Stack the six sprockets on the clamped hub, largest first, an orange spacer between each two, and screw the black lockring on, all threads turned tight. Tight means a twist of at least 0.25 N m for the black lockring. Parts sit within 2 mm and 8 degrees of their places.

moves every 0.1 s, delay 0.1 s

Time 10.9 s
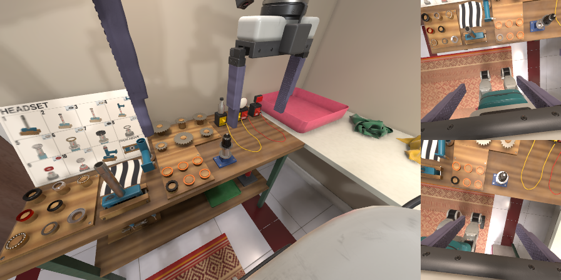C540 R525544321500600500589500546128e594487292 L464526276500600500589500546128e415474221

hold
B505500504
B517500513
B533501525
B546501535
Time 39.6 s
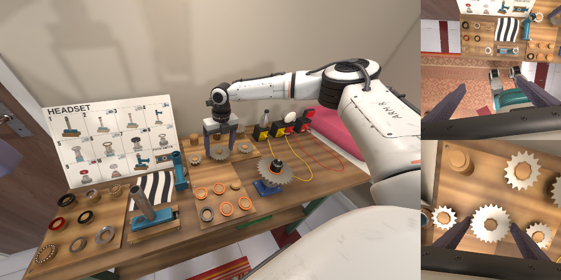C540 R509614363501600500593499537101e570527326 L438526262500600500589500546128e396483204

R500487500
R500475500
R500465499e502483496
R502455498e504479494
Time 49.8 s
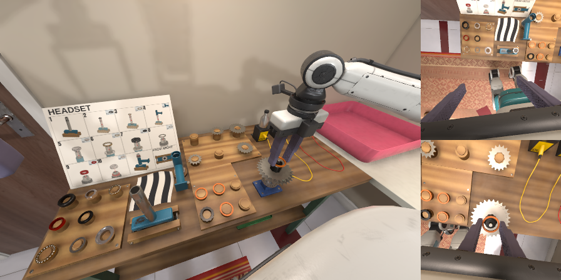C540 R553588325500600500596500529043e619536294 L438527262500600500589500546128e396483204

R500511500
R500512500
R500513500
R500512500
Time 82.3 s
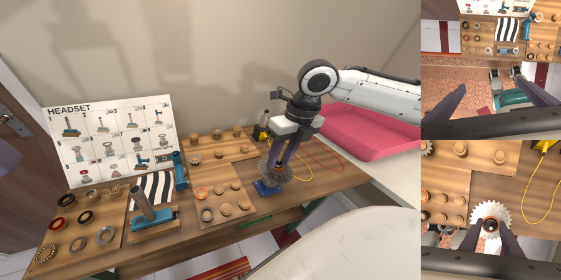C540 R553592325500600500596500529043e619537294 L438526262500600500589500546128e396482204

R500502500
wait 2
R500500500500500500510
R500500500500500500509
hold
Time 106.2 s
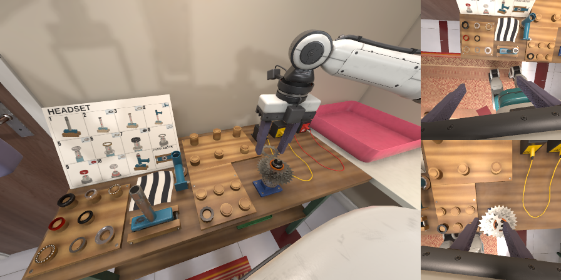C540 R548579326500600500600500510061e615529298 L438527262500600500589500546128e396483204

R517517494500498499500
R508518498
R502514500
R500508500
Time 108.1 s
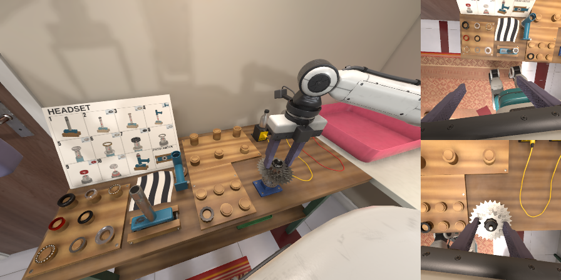C540 R553591325500600500599499512061e619536294 L438527262500600500589500546128e396483204

hold
hold
hold
R500499500
R500494500
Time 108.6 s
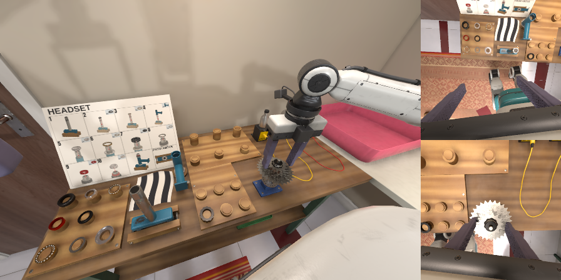C540 R553590325500600500599500512073e619536294 L438527262500600500589500546128e396483204

R500487500500500500479
R496476498500499500500
R489469495500497500500
R475478487500491500500e486475514
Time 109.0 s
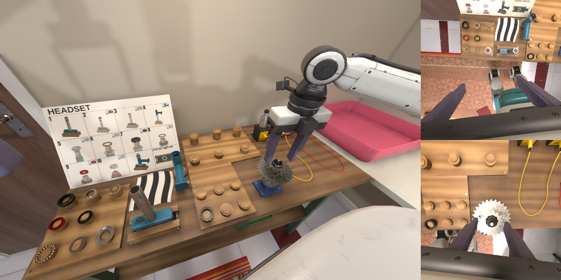C540 R549580323500600501599500515052e617532296 L438527262500600500589500546128e396482204

R462493480499486500500
R455502478499484500500
R454506477500484500500
R454507476500484501500e464471522
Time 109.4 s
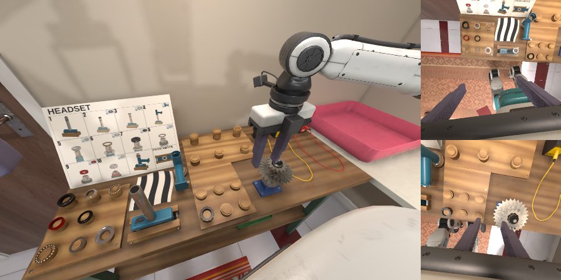C540 R533580315501600501594499535052e606519305 L438526262500600500589500546128e396482204

R453507476499483501500e459472522
R453507476499483501500e454475521
R453508476499484501500e451479519
R454511477499484501500e449484517
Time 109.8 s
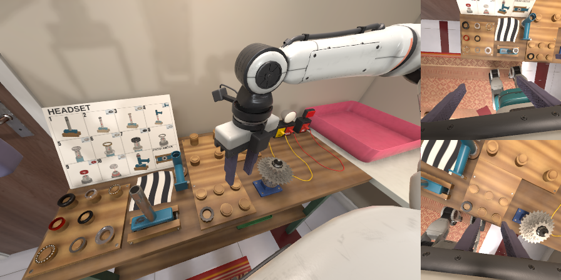C540 R513583305502600500582498557052e586507314 L438527262500600500589500546128e396482204

R457516478499485501500
R464528482500487501500
R474539487500491502500
R486543493499495502500
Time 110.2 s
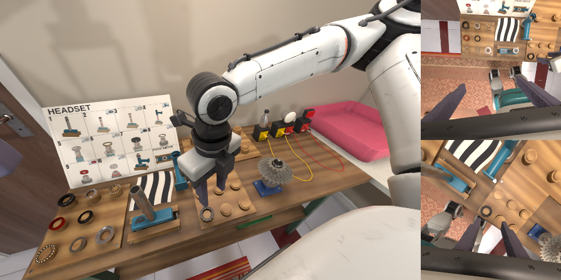C540 R498594297502600501570498571052e565507321 L438527262500600500589500546128e396482204

R495541498e486517509
R499531500e491511505
R499519499
R500509499
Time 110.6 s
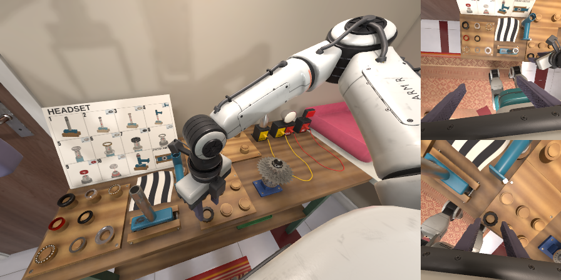C540 R496608296501600500569500573052e560512323 L438527262500600500589500546128e396482204

hold
R500500501
hold
hold
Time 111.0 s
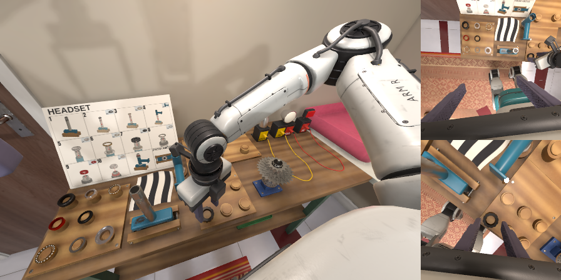C540 R496609296500600500569500573052e560513324 L438527262500600500589500546128e396482204

R500500500500501500500
R500501500500504500500
R499503500500508500500
R499504501500511500500
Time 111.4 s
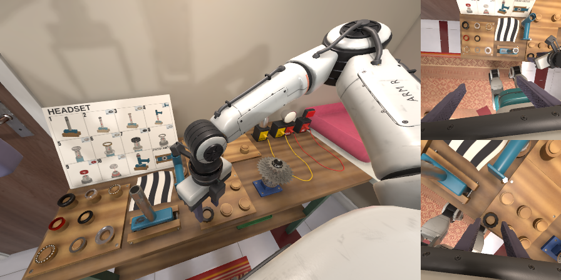C540 R496609296500600500573500568052e560513324 L438527262500600500589500546128e396482204

R499504501500512500500
R499505500500512500500
R500508500500509500500
R500510501500504500500
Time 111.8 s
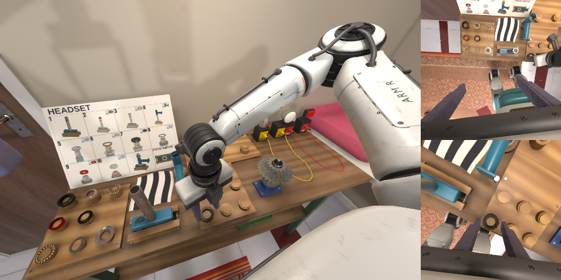C540 R496612297500600500583500555052e559514324 L438527262500600500589500546128e396483204

R500510501
R500510500500501500500
hold
hold
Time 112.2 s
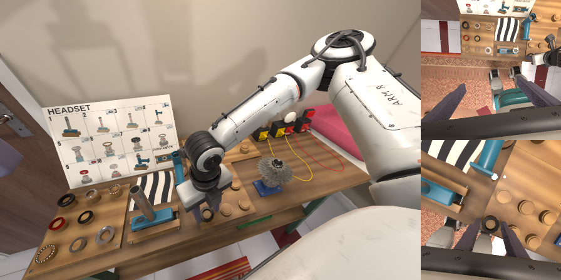C540 R496615297500600500584500554052e558516325 L438527262500600500589500546128e396482204

R500500500
R500500500500500500480
hold
hold
hold
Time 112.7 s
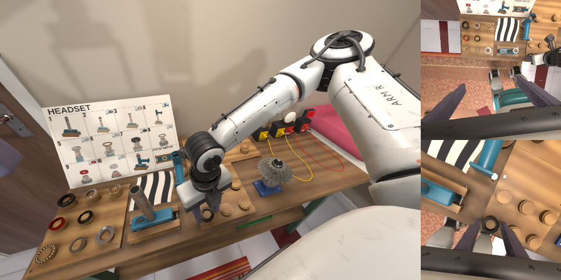C540 R496615297500600500584500554042e558516325 L438527262500600500589500546128e396482204

hold
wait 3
R500494500
R500487500
R500475500e506485494
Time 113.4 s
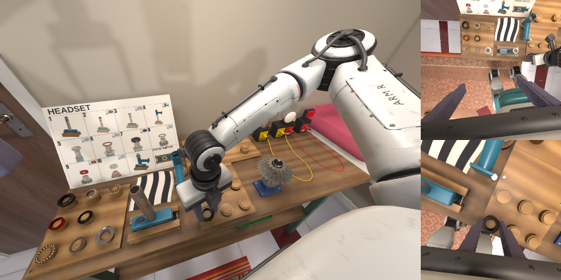C540 R496612297500600500584500554042e559515324 L438527262500600500589500546128e396483204

R500464500
R502454501500498500500
R506451503500496500500
R516456508500492499500
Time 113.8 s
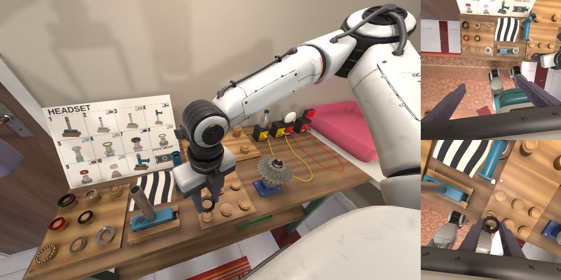C540 R497594297500600500583500556042e566507320 L438527262500600500589500546128e396483204

R527465513500487499500
R533477516500483500500e544506489
R535487517500482499500e542511489
R536493518500482499500e539515488
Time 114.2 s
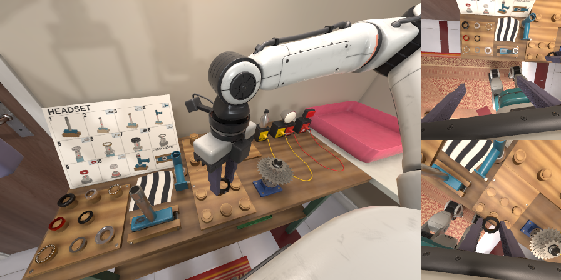C540 R512582305500600500565500576042e584509316 L438526262500600500589500546128e396482204

R536495518500482499500
R536495518500482499500
R535495518501481499500
R535495518501481499500
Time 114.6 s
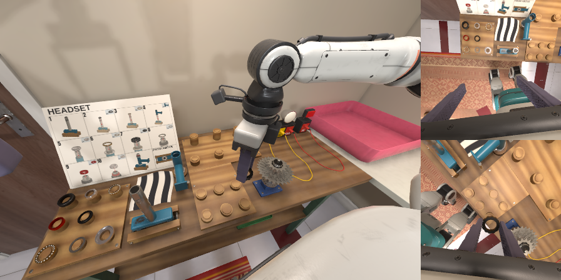C540 R526580312500600500545500589042e601518309 L438526262500600500589500546128e396483204

R535495518500482499500
R535495518500482499500
R535495518501482499500
R535495518501483499500
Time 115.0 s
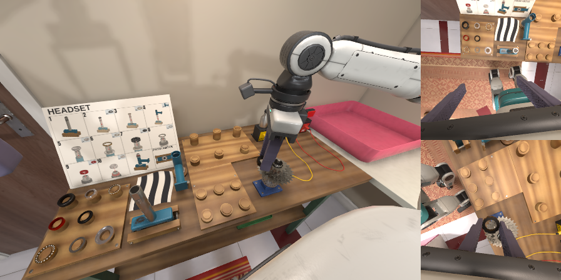C540 R543578320500600500516500599042e612527301 L438526262500600500589500546128e396483204

R532498516500484500500
R524507512500487500500
R516515508500491499500
R508518504
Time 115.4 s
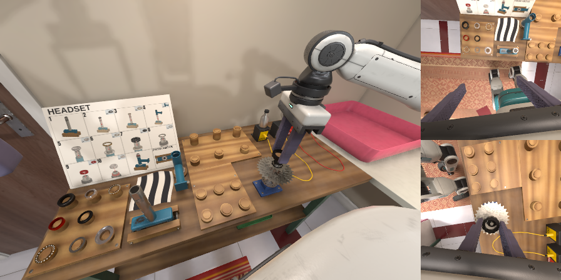C540 R552581325500600499499501600042e618534295 L438526262500600500589500546128e396483204

R502515502
R500509500
hold
R499500500
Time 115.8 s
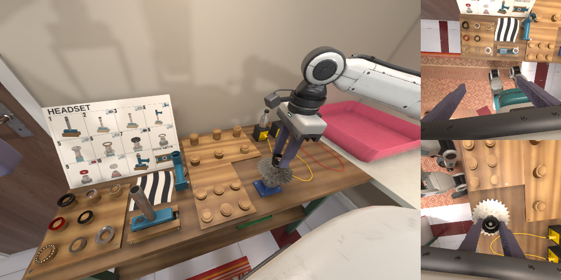C540 R553585325501600500499500600042e619536294 L438526262500600500589500546128e396482204

hold
hold
R500502500
R500505499
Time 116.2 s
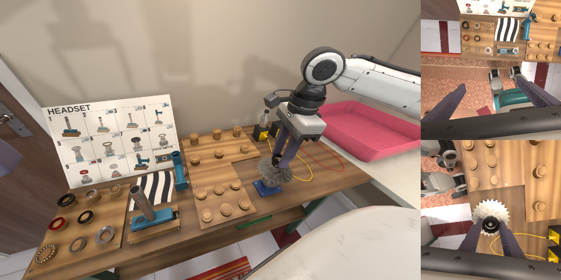C540 R553585325501600500499500600042e619535295 L438526262500600500589500546128e396482204

R499507499
R499507500
hold
hold
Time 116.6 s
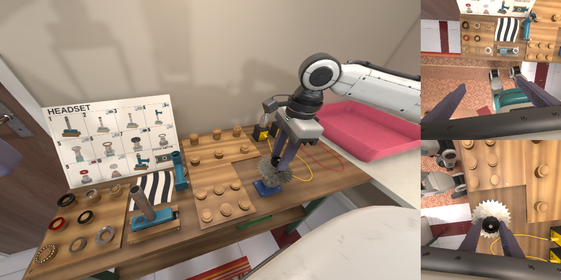C540 R552588325501600500499500600042e619536294 L438526262500600500589500546128e396482204

hold
R500501500501523500500
R500501500501546500500
R500501500501554500500
R500501500501555500500
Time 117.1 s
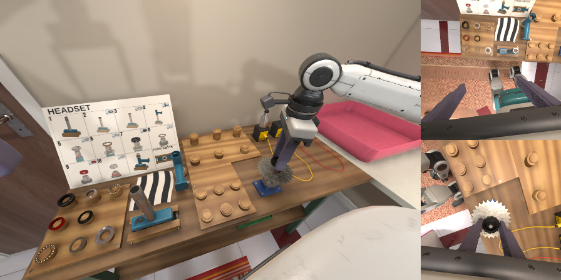C540 R552588325501600500550500587042e619536294 L438526262500600500589500546128e396482204

R500501500501556500500
R500501500501556500500
R500501500500556500500
R500501500500556500500
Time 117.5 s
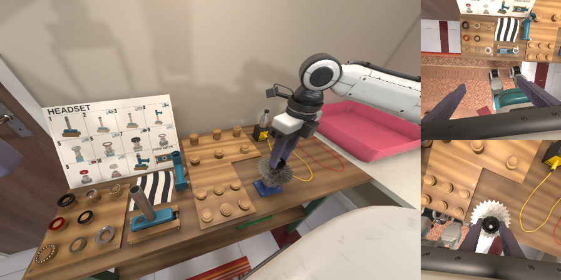C540 R553588325500600500595500531042e619536294 L438526262500600500589500546128e396482204

R499500499501556500500
R499500499500556500500e500497499
R499500499500555500500
R499500500500555500500
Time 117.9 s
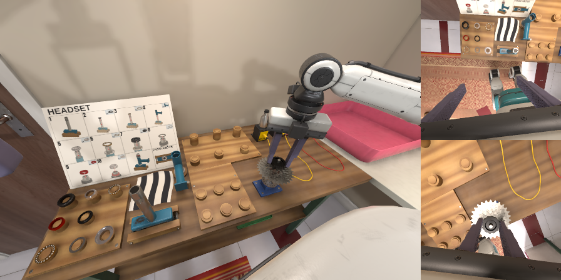C540 R553589325501600500587500451042e619537294 L438527262500600500589500546128e395483204

R499500500500556500500
R499500500500556500500
R498500500501556500500
R498500500501552500500
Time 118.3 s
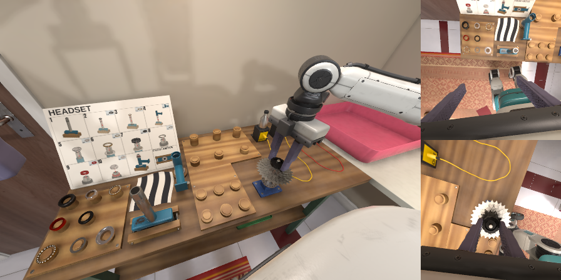C540 R553589325501600500522500403042e619537294 L438527262500600500589500546128e395483204

R498500500500532501500
R498500500500512501500
hold
hold
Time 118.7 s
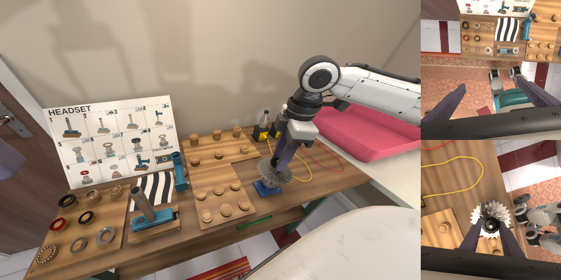C540 R553589325501600500483500401042e619537294 L438527262500600500589500546128e395483204

R498500501501500501511
hold
hold
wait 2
R500500500500500500500
